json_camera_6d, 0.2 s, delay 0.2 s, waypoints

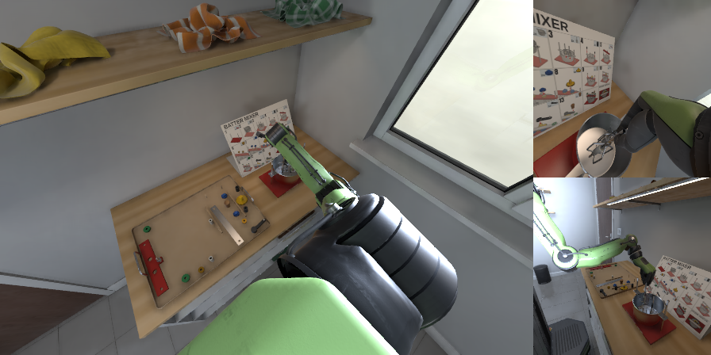R 86 -114 838, 2 58 82, 55 -69 48, 0, tips 15 36 124, 16 54 126, 7 45 63, -10 43 55. Base. Head -41 53. Camera 800, 0 -61 -80
{"arm": {"position": [0.086, -0.114, 0.838], "rotation": [-0.837, -0.438, 0.327, 0.546, -0.688, 0.478], "gripper": 0.000, "thumb": [0.015, 0.036, 0.124], "index": [0.016, 0.054, 0.126], "middle": [0.007, 0.045, 0.063], "ring": [-0.010, 0.043, 0.055]}, "base": [0.000, 0.000, 0.000], "head": [-0.713, 0.919]}

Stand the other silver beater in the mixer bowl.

{"arm": {"position": [0.086, -0.106, 0.849], "rotation": [-0.842, -0.437, 0.317, 0.539, -0.688, 0.485], "gripper": 0.000, "thumb": [0.018, 0.045, 0.122], "index": [0.018, 0.046, 0.122], "middle": [0.007, 0.045, 0.062], "ring": [-0.010, 0.043, 0.055]}, "base": [0.000, 0.000, 0.000], "head": [-0.711, 0.919]}
